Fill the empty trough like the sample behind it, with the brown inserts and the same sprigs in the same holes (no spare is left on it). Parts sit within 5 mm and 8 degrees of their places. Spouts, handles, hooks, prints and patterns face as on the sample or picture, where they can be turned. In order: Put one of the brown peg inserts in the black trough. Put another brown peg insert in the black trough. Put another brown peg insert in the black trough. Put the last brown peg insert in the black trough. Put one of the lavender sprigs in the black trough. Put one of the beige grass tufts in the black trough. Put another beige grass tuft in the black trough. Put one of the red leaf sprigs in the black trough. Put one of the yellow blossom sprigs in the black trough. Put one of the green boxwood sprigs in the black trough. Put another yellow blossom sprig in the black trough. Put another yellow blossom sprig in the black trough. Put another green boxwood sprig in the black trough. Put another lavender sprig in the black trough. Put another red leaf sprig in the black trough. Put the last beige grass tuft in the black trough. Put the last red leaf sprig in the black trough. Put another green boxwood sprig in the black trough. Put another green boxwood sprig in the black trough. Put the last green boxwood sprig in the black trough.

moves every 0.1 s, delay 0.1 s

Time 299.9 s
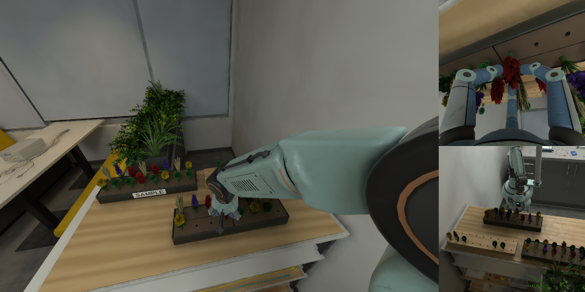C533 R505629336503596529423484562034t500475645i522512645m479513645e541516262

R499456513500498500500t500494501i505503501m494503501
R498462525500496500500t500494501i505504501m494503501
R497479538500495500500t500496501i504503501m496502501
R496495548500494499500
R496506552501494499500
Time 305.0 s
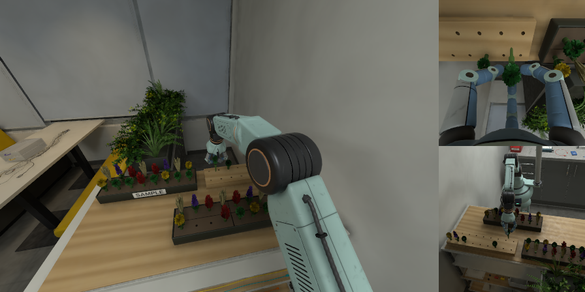C533 R493617399494595531406484530033t500476646i521513646m479512646e529540300

R486491448
R487491449499501499500
R487491448
R486490448
R486490448
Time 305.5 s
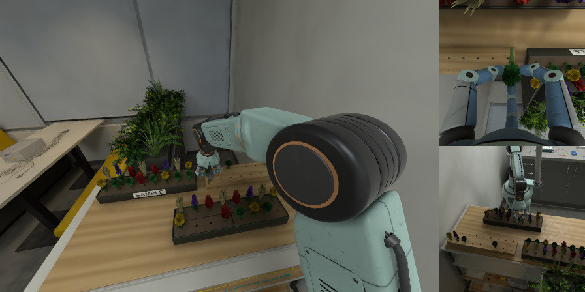C533 R486612370495595531406485531032t500476646i521512646m479512646e531525280

R487491448498500500500
R487493448
R487501450
R487512454
R491525467
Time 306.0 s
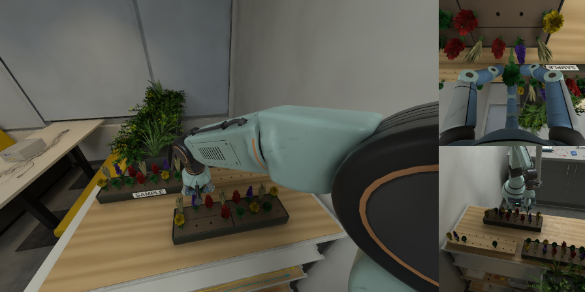C533 R479609341495595530406485531032t500476646i521512646m480512646e537517263

R495532482t500504499i495498499m506497498
R498529493i496498499m505497498
R499519498t500503499i496499499
R500509499
hold
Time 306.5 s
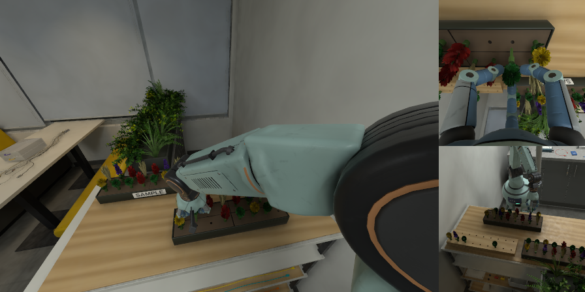C533 R476622331495595530406485531032t500476646i521512646m480512646e535517263

hold
hold
hold
R500501495
R499502490
R499504494
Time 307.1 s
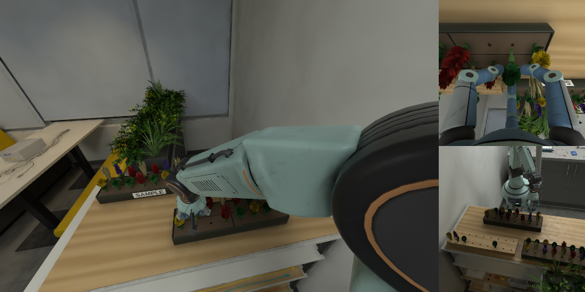C533 R476623330495595530406485531032t500475646i521513646m480512646e535517263

R499507501i496497498m505498498
R499509505
R499509505
R500508502
R501507499
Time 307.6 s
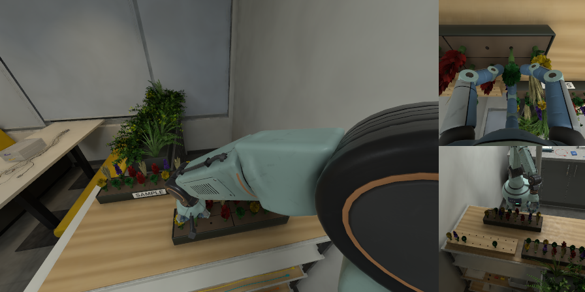C533 R475627330495595529406485531032t500476646i521512646m480512646e533518264

hold
Rt500504499m506496498
R499502500t500505498i494496498m506495497
Rm507495497
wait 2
R500505500t500508497i490494496m511493495
